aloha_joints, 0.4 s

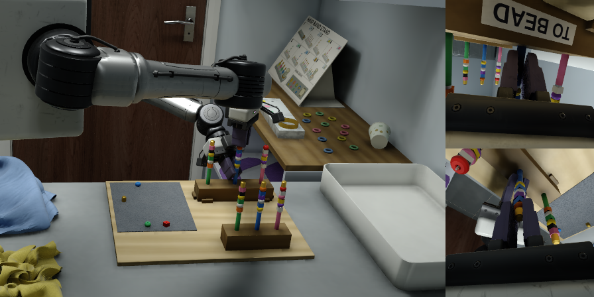R joints 83 -7 -103 57 91 -76 -69, 567 114 181, 0 0 -100, -72 -69 0, 11. L joints 48 37 -71 77 113 -43 -73, 565 126 80, 14 -80 -58, 99 16 0, 10. Torso joints 409. Base. Camera -179 -1295 831, 41 82 -39, 91 -40 11
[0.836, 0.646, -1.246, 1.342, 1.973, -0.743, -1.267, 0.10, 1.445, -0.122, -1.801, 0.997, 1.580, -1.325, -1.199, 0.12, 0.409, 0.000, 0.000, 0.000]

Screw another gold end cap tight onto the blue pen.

[0.834, 0.644, -1.249, 1.337, 1.968, -0.741, -1.266, 0.05, 1.455, -0.127, -1.823, 0.993, 1.603, -1.312, -0.250, 0.08, 0.410, 0.000, 0.000, 0.000]
